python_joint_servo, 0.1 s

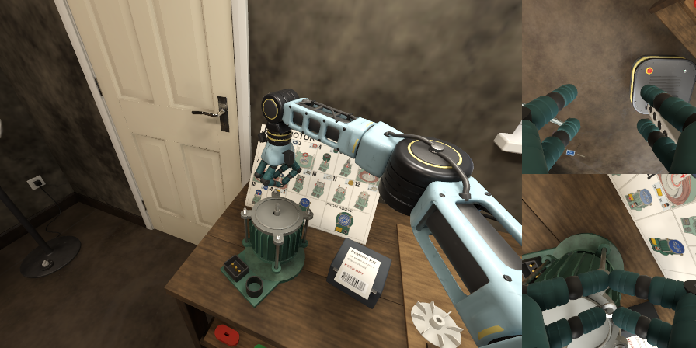R joints 100 25 -95 51 98 -95 101, 612 -217 193, -1 0 -100, 26 -97 0, 0, tips 18 -7 108, 19 7 108, -19 10 109, -19 -10 109. L joints 129 102 -101 128 -79 116 -60, 303 401 241, 0 0 -100, 0 -100 0, 56, tips 19 36 131, 19 -36 131, -19 -37 131, -19 36 131. Torso joints 619. Base. Head -17 34. Camera 138 -25 577, 79 -24 -57, -29 -96 0
right.servo_j([1.737, 0.437, -1.663, 0.898, 1.703, -1.650, 1.765])
right.gripper.move(0.000)
right.move_thumb(0.018, -0.007, 0.108)
right.move_index(0.019, 0.007, 0.108)
right.move_middle(-0.019, 0.010, 0.109)
right.move_ring(-0.019, -0.010, 0.109)
left.servo_j([2.248, 1.780, -1.761, 2.238, -1.371, 2.018, -1.051])
left.gripper.move(0.056)
left.move_thumb(0.019, 0.036, 0.131)
left.move_index(0.019, -0.036, 0.131)
left.move_middle(-0.019, -0.037, 0.131)
left.move_ring(-0.019, 0.036, 0.131)
torso.move(0.619)
base.move(0.000, 0.000, 0.000)
head.move(-0.296, 0.599)

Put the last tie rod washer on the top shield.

right.servo_j([1.728, 0.390, -1.661, 0.834, 1.697, -1.641, 1.830])
right.move_thumb(0.018, -0.006, 0.108)
right.move_index(0.019, 0.006, 0.108)
right.move_middle(-0.019, 0.009, 0.108)
right.move_ring(-0.019, -0.008, 0.107)
left.move_index(0.019, -0.037, 0.131)
